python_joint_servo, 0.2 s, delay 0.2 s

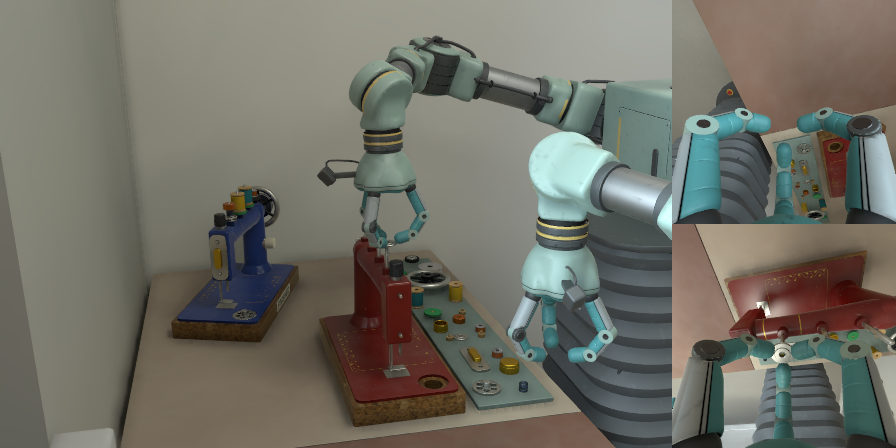R joints 109 8 -102 79 -100 102 -18, 518 13 234, -3 2 -100, -59 -81 0, 21, tips 0 -20 133, 15 9 132, -16 9 132. L joints 91 67 -84 132 -124 116 44, 359 302 167, 0 0 -100, 95 30 0, 33, tips 0 24 133, 21 -12 132, -21 -12 132. Torso joints 349. Base. Camera 711 1112 600, -10 -95 -29, -99 11 -3
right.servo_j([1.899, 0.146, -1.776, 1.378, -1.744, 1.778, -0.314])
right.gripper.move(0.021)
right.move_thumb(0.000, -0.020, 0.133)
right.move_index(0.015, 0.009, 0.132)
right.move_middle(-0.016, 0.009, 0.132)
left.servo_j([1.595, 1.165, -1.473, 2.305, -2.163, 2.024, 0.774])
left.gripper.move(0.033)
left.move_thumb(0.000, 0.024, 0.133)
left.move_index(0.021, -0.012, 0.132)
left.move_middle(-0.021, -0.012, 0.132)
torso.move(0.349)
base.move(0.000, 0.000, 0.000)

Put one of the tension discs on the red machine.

right.servo_j([1.891, 0.142, -1.779, 1.374, -1.747, 1.772, -0.312])
right.gripper.move(0.006)
right.move_thumb(0.000, -0.001, 0.119)
right.move_index(-0.007, -0.005, 0.111)
right.move_middle(0.007, -0.004, 0.112)
left.servo_j([1.595, 1.165, -1.473, 2.304, -2.163, 2.024, 0.773])
left.move_index(0.021, -0.013, 0.133)
left.move_middle(-0.022, -0.013, 0.133)
